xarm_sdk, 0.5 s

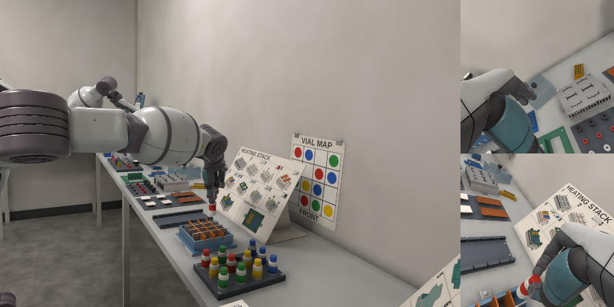R 789 -400 140, 7 10 -99, 77 63 12, 3, tips 21 41 153, 24 73 154, 9 55 79. L 715 339 288, 0 0 -100, -100 0 0, 119, tips 22 14 152, 30 -130 154, 6 -130 154. Base. Camera 268 -1270 458, 55 82 -16, 84 -55 5
right.set_servo_cartesian([788.5, -400.0, 139.7, 173.1, -1.9, 129.6])
right.set_gripper_position(24)
right.move_thumb(21.2, 40.7, 152.5)
right.move_index(24.2, 73.4, 154.4)
right.move_middle(9.0, 55.4, 78.9)
left.set_servo_cartesian([715.2, 338.9, 287.6, 180.0, 0.0, -90.0])
left.set_gripper_position(850)
left.move_thumb(21.5, 13.7, 151.9)
left.move_index(29.9, -129.6, 153.6)
left.move_middle(5.8, -130.1, 154.5)
base.move(0.0, 0.0, 0.0)

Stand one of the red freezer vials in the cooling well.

right.set_servo_cartesian([789.2, -400.4, 89.8, 173.6, -1.9, 129.5])
right.set_gripper_position(0)
right.move_thumb(22.5, 51.4, 149.6)
right.move_index(26.1, 63.5, 151.5)
right.move_middle(9.0, 55.5, 78.8)
left.set_servo_cartesian([715.5, 338.7, 287.3, 179.9, 0.0, -90.0])
base.move(0.0, -0.2, 0.0)
